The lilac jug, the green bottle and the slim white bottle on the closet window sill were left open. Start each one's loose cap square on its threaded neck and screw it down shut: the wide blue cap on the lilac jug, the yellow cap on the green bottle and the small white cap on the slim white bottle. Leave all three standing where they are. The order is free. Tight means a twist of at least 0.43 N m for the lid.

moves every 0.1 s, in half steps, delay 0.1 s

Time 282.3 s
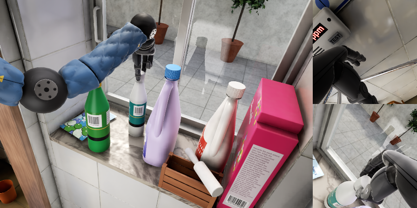C534 R493584423500600500511500599026t517525624i525567625m506569624r487540566e446559342 L311537472500600500459500409096t517513622i529394623m506393625r482393621e230524442

R496506497500508500500t503529490i499484495m500484494r500500497
R497518495500514500500r500500497
R499528494500524500500t504530489i499483495r500500497
R501538494498534502500t505534486i498481494m500482493r500500497
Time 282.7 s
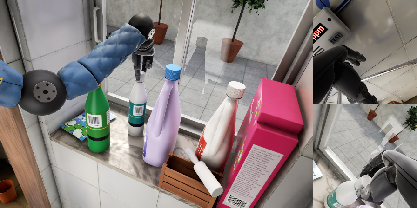C534 R493585423500600501517499599024t516527623i525566624m506568624r487540562e446560342 L311537472500600500459500409096t517513622i529394623m506393625r482393621e230524442

R501544494496548501500t505538483i498479493m500480492
R503548492495560503500t505539482i498478492m500479492r500501497
R503550492495574503500
R501552492495588505500
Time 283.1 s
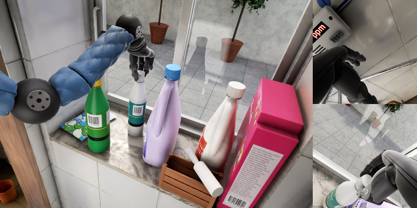C534 R493585423501600503549497587023t516527623i525566624m506568624r487540559e444565340 L310537472500600500459500409096t517513622i529394623m506393625r482393621e231524442

R501552494495596505500r500501499
R501554494493598505500
R501554494493598505500
R501552492495594505500
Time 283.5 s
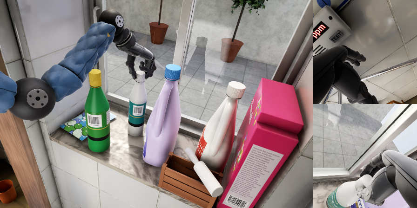C534 R493585424502600503593497537023t514527622i525565624m506569624r487542557e438568348 L310537472500600500459500409096t517513622i529394623m506393625r482393621e231524442

R499552492495568505500
R498550489493536505500
R498550488493516505500
hold
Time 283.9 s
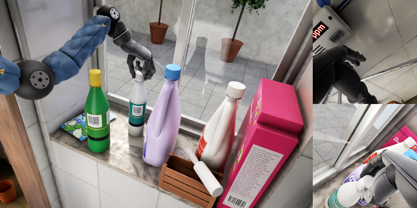C534 R494586424502600502599498488023t508526622i525563623m506568623r487542557e433564360 L310537472500600500459500409096t517513622i529394623m506393625r482393621e231524442

hold
hold
R496538489497498506500
R495526491497496506500
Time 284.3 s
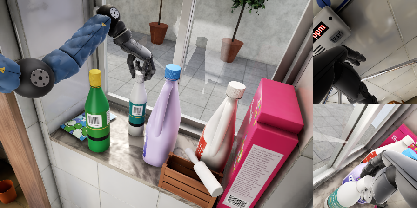C534 R494586424502600502599498486022t508526622i525563623m506568623r487542557e433563361 L310537472500600500459500409096t517513622i529394623m506393625r482393621e231524442

R497514491495494503500
R497504491497496504500t509531490i499486496m500484495r500501499
R497504491t503511498i500495499m500494499r500501500
R497504493500500502500t499500500i500500499m500500499r500499500
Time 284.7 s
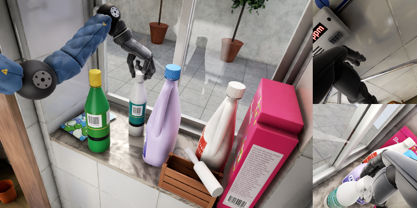C534 R493585424501600500599499490023t509526622i525563624m506568624r487542557e434564360 L311537472500600500459500409096t517513622i529394623m506393625r482393621e231524442

Rt499499500i500501500m500501500r500499501
Rt500499500i500502500m500502500
Rt500499499i500502500m500502500
Rt501495499i501507500m500506500r500500501
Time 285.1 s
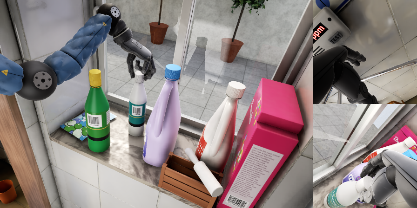C534 R493585424500600500600500490028t508523622i525565624m506570624r487542557e434564360 L311537472500600500459500409096t517513622i529394623m506393625r482393621e230524442

Rt505490500i501514500m500512500r500499505
Rt507492501i501515500m500509500r500498506
Ri501511501m500504501r500499506
R498494498t504499501i500502500m500499500r500500505
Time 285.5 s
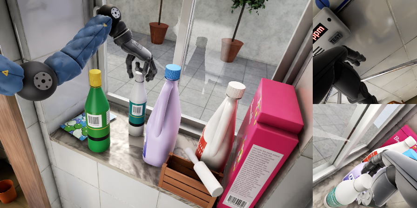C534 R493586423500600500599500490046t512515622i526577624m506580624r487541561e434564359 L311537472500600500459500409096t517513622i529394623m506393625r482393621e230524442

R498478498i500498501
R498462498t501501501m500499500r500500502
R498452498
R498452498
